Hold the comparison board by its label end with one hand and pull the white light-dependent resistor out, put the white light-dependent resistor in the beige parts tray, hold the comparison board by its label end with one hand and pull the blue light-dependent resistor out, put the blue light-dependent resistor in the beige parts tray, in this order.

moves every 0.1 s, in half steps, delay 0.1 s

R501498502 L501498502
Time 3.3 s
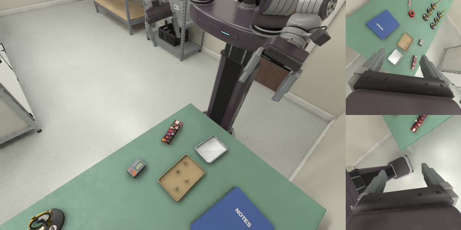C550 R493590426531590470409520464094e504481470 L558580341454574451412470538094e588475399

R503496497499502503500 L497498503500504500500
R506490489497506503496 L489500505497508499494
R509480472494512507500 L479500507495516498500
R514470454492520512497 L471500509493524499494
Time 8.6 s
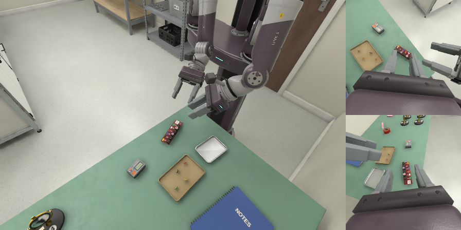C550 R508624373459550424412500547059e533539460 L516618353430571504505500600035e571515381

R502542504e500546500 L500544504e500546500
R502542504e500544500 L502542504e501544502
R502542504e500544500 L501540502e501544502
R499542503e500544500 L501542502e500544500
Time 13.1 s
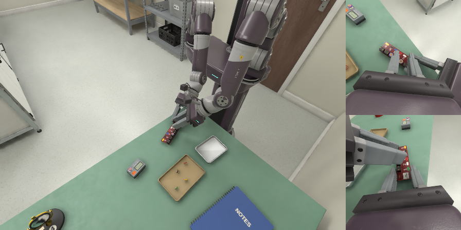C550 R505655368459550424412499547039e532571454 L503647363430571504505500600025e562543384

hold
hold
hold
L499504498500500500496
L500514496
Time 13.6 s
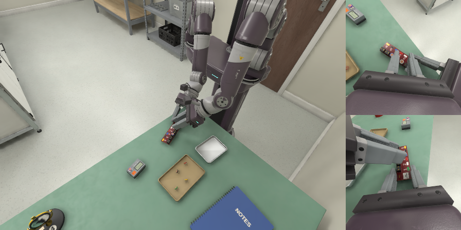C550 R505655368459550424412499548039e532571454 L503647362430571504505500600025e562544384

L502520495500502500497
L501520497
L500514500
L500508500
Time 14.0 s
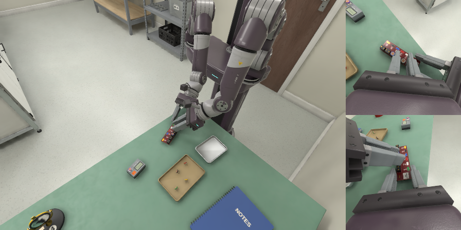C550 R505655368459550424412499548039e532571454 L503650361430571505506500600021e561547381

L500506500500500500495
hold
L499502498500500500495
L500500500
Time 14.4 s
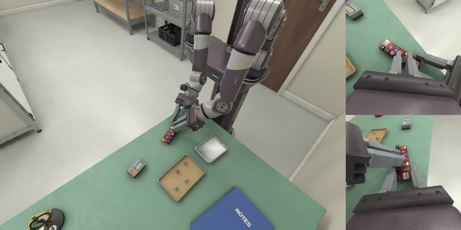C550 R505655368458550424412499548039e532571454 L503652361429571505507500600016e561548381

L498500496500498500497
hold
L499500498500500500497
L499500498498500501497
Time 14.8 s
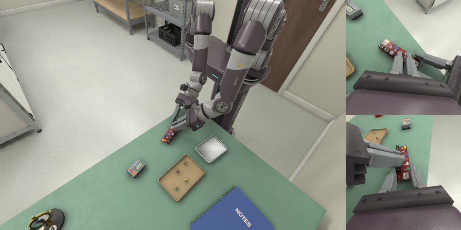C550 R505655368458550424412499548039e532571454 L503652362429571505506499600011e561547381

L499500498498500501497
L499500498500500500497
L498500496500500500497
L499500498499500498497
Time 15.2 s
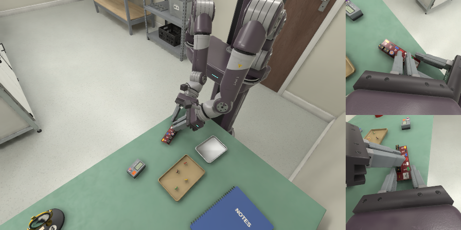C550 R505655368458550424412499548039e532571454 L503652362429570505507500600011e561548381

L499500498499500498497
L499500498500500500497
L499498498500500500497
L499494498500500500497
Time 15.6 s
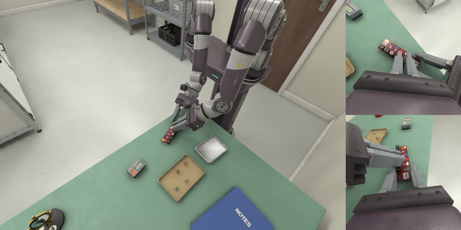C550 R505655368458550424412499548039e532571454 L503652362429571505507500600011e561547381

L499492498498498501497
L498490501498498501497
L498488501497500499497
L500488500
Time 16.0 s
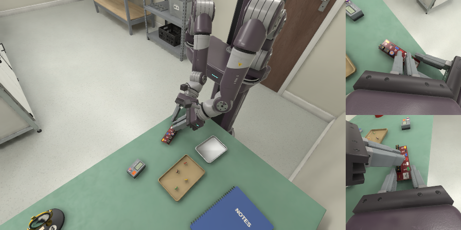C550 R505655368458549424412500548039e532571454 L503651362429571504506500600011e561547382

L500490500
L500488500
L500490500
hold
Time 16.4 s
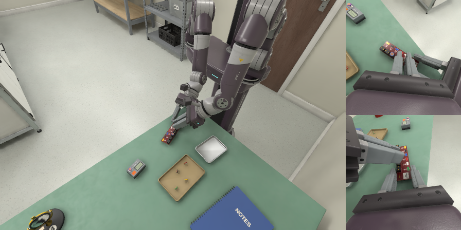C550 R505655368458550424412499548039e532571454 L503648362430571504506501600012e562545383

hold
hold
L497486495
L496474482501500502500
R502510504501500497500 L495466452500498504500
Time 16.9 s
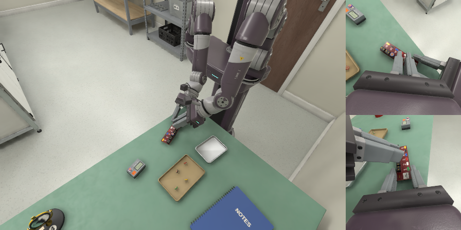C550 R505655368458550424412499548039e532571454 L503646362430571504506501600011e562543384

R502502504499500498500 L493468424499496507497
R502500504 L492476407500494509497
L491486399499492512497
L492492393500492513497
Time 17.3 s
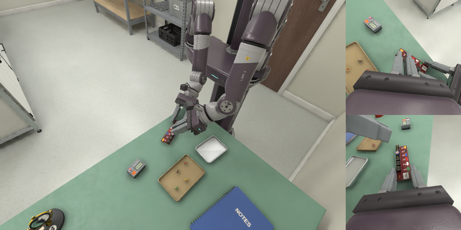C550 R505655368459549424412500548039e532571455 L502640347426568502504501600011e565544379

L492496393500492513500
L492498393499490512497
L491502396497490512497
L492516407497492512497
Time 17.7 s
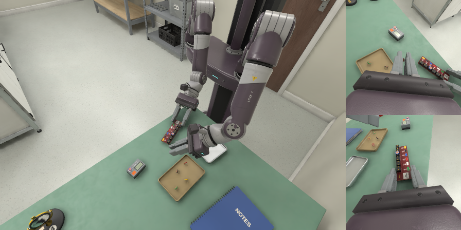C550 R505655368459550424412500548039e532571455 L500640324421561499498500600011e565553367

L493532424498492510497
L496542458498494505497
L499544487
L500534500
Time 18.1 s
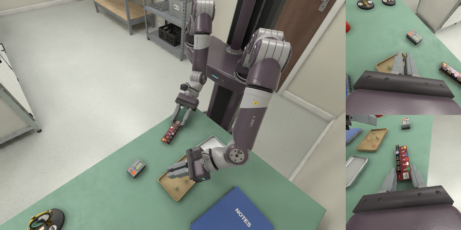C550 R505655368458550424412500548039e532570455 L498646308417556495494500600011e565565357

L499522503
hold
hold
L501498502
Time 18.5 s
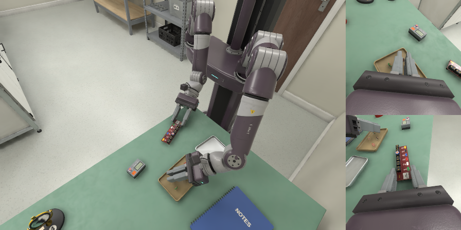C550 R505655368459550424412500548039e532571455 L498652308417556494493501600011e564569356

hold
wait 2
L500498504
L500496504
hold
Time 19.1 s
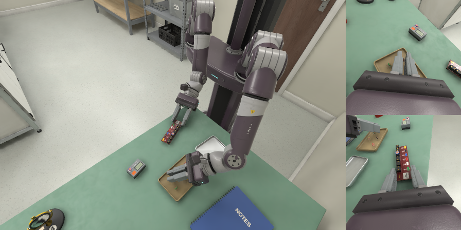C550 R505655368459550424412500548039e532571455 L498652308417556494493501600011e564569356

hold
hold
R501498502
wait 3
R499498503500500500510 L502498504500500500510
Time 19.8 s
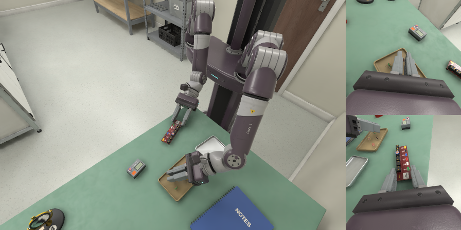C550 R505655368459550424412500548039e532570455 L498651308417556494493501600011e564569356

R499498503500500500507 L502498504500500500509
hold
R501498502
R501496502 L499492503
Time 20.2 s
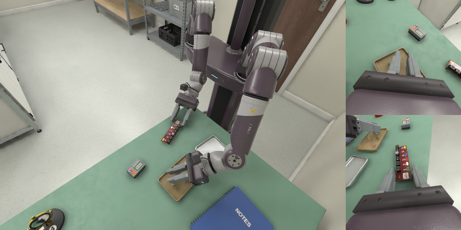C550 R505655368459550424412500548046e532570455 L498651308417556494493501600020e564569356

R501492502 L500480504
R497490497 L501464517500504500500
R492490488 L501446539500510500500
R491496485 L499444564499518498500
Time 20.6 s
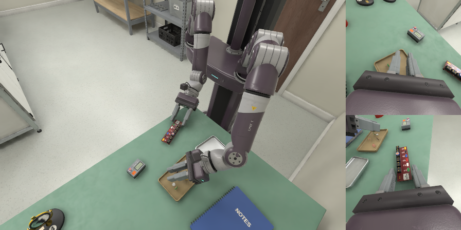C550 R505654368459550424412500548046e532570455 L498648309417556495494501600020e565566357

R494502492 L501462588498528496500
R500506500 L501482603500536496503
R502504504 L500492606500540496500
R501502502500498500460 L500498606500540496500
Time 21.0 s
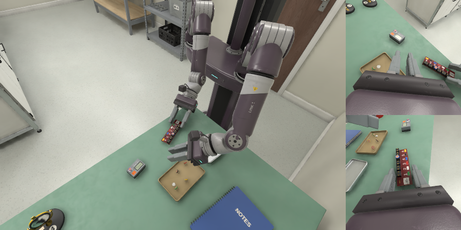C550 R503654366459550424412500548046e531571453 L499640326419558509512502599023e565556364

R501500502500500500460 L502504605500538496500
R500500504500500500461 L502510598501536497500
L501520583501532497500
R501502502 L503528563501524497500
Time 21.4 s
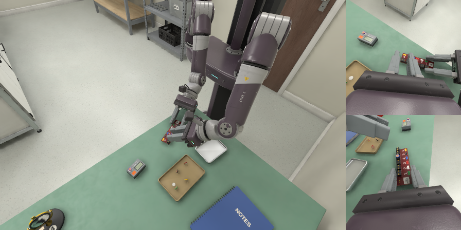C550 R503655366459550424412500547039e531571453 L499641346425560529538502593023e563553369

R501512502504500498500 L503528534
R501518502 L501520513500506500500
L499510503500502500500
hold
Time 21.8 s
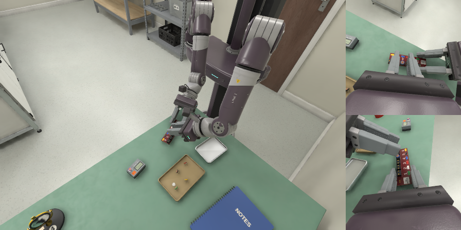C550 R503655366459550424412500547039e531572453 L500646355430561537548501588023e560555368

R501518502505500497500 L500500500
hold
hold
hold
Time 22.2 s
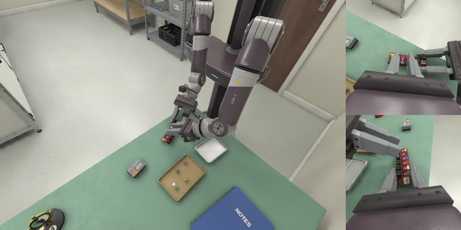C550 R503655366459550424412500547039e531572453 L500647355430561537548501588023e560556368

hold
hold
L499500498
L498502496
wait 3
L500502500
L501510502
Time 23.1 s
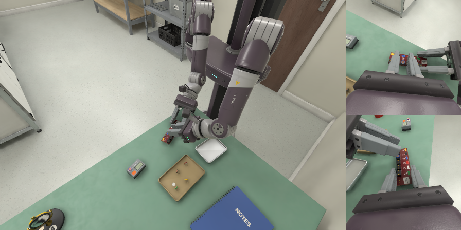C550 R503655366459550424412500547039e531572453 L499647355430561537548501588023e560556368

L502518504
L501520502
L500516500
L500510500
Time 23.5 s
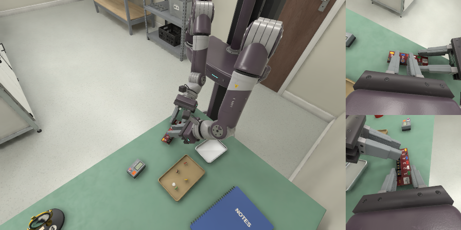C550 R503655366459550424412500547039e531572453 L500650355430561537548501588023e560558367

L500506500500500500495
hold
L498502501500500500495
L498500501500500500495
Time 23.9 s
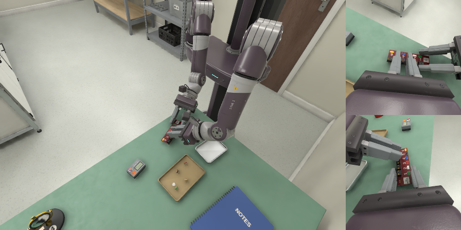C550 R503655366459550424412500547039e531572453 L500651355430560537548501588018e559559366

hold
L499498498500500500496
hold
L499500498500500500497
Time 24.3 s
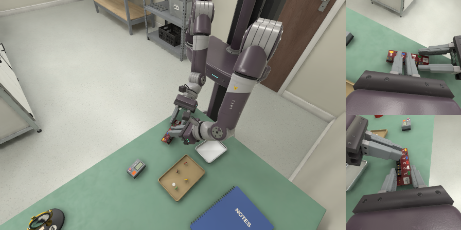C550 R503655366459550424412500548039e531572453 L500651355430560538548501588012e559559366

hold
L499500498500500500497
L500500500500500500497
L500500500500500500497
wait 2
L500498500
L500496500
L500492500
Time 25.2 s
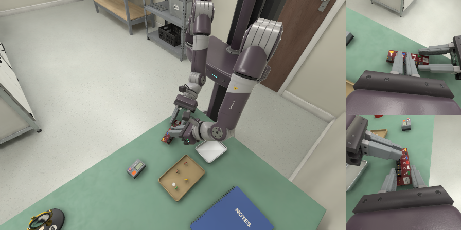C550 R503655366459550424412500548039e531571453 L500651355430560538548501588011e559559366

L500490500
L501488502
L501488502
L499490503
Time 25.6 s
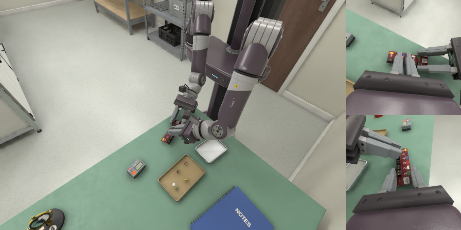C550 R503655366459550424412500548039e531571453 L500649355430560538548501588011e560558367

L498488501
L499488498
hold
hold
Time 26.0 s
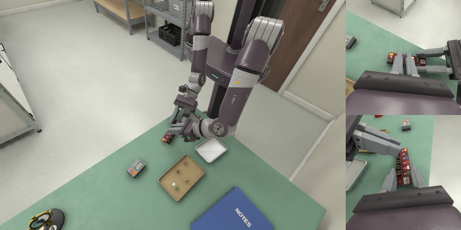C550 R503655366459550424412500548039e531571453 L500647355430560538548501588011e560556368

hold
L502486495500498500500
L507474486500496500500
R501510502502500499500 L516466464500486500500
R501502502500500500500 L527466439500474500500
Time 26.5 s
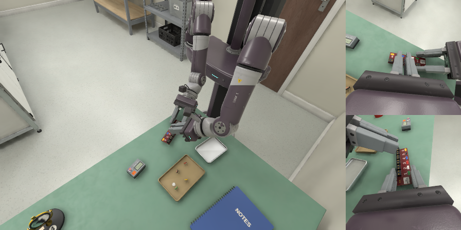C550 R503655366459550424412500548039e531571453 L501644354429560537547501588011e561554369

L534476427500466500500
L536488426500464500500
L536496426500462500500
L535498424500462500500
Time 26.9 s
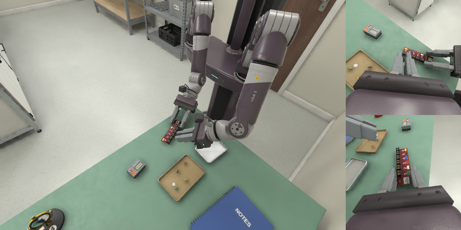C550 R503655366459550424412500548039e531571453 L507639339423560520526501597011e568551368

L536500426498462501500
L536504426497462499500
L532518432499464498500
L527534444500470500500
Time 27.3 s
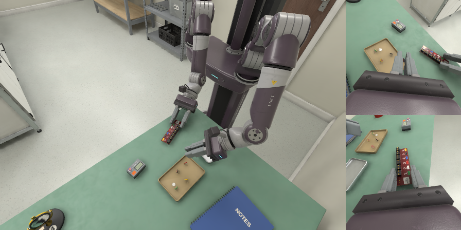C550 R503655366459550424412500548039e531571453 L514640323420560499499501600011e574552366

L516546468498482501500
L507546490
R499500503 L501536502
L501524502
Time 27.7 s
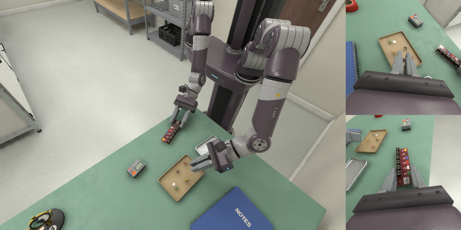C550 R503655366459550424412500548039e531571453 L518648315421560487485501599011e574558362

L501512502
hold
hold
hold
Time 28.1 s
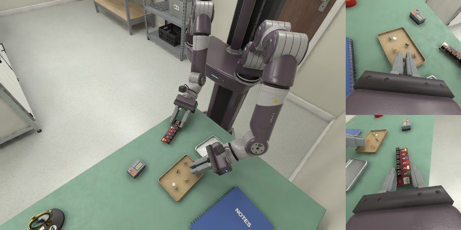C550 R503655366459550424412500548039e531571453 L518652315421560487485501599011e574560361

hold
hold
L500496504
hold
L500498504
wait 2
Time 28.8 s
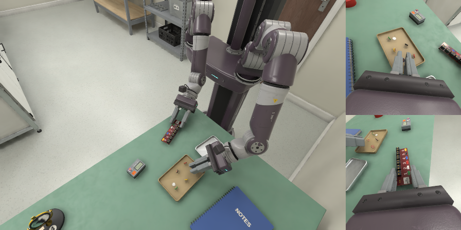C550 R503655366459550424412500548039e531571453 L518652315421560487485501599011e574560361

R501500502498500501511 L501498502500500500509
hold
hold
R499500503 L499498503
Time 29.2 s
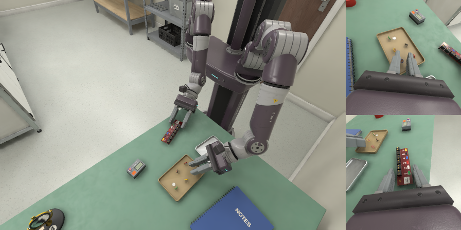C550 R504655365459549424412500548050e531572453 L518652315421560487485501599020e574560361

R499498503499500498503 L499494503500500500503
R499486503 L500482504
R501466506500500500505 L503466503500500500517
R508440518 L518444505
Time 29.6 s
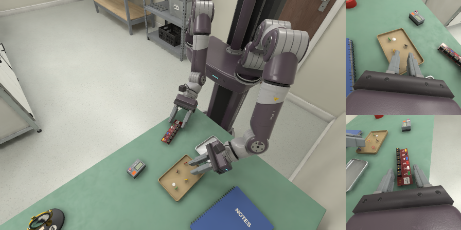C550 R503653366459550424412500548057e531571453 L518650315421560487485501599037e574559361

R517426532500500500504 L533426509500500500517
R521428541 L543428513
R519440542 L545440512500500500505
R514460531 L533460509
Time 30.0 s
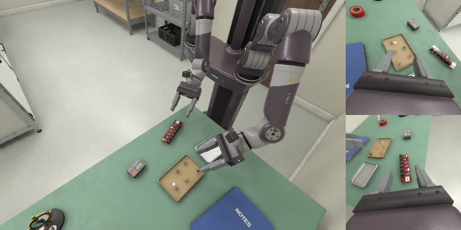C550 R507639372459550423412500547061e533560462 L525636317421560487484501599062e579549367

R508476518 L520476506
R504488509
hold
L499498503
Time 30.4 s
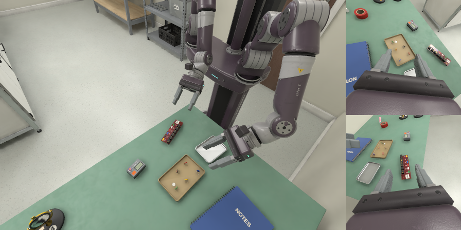C550 R509635376459550424412500548061e534555467 L529632317421560487484501599062e582545370

R499498503
hold
hold
hold
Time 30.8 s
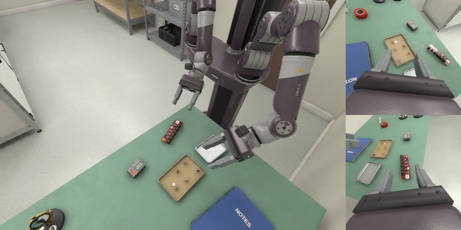C550 R509635376459550424412500548061e534555467 L529632317421560487484501599062e582545370

hold
hold
hold
hold
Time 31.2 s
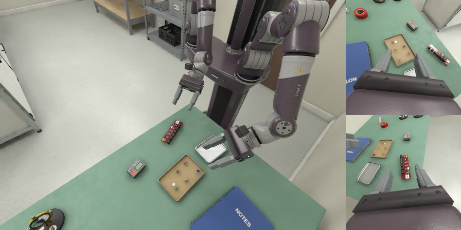C550 R509635376459550424412500548061e534555467 L529632317421560487484501599062e582545370

done
